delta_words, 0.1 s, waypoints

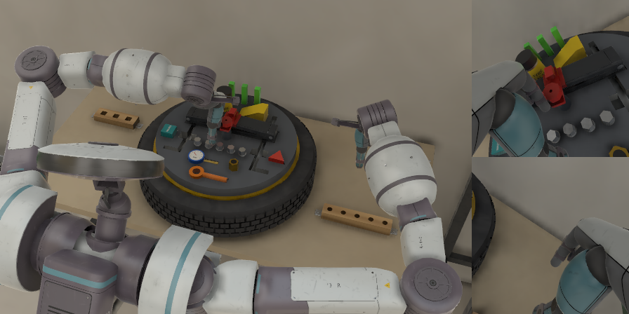R 365 1122 1175, 1 100 0, 32 0 95, 45, tips 22 13 153, 22 103 155, 9 55 93. L -59 1122 1267, -1 99 -11, -15 -11 -98, 44, tips 22 -13 153, 21 -99 154, 8 -54 93. Base. Camera 1359, 0 70 72, 100 0 0

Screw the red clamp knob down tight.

R right 0 tipaway 0 open 1t500500500i500500500m500500499 L right 1 up 4 tipaway 0 close 2t500496500i501502500m500500499 B500499500
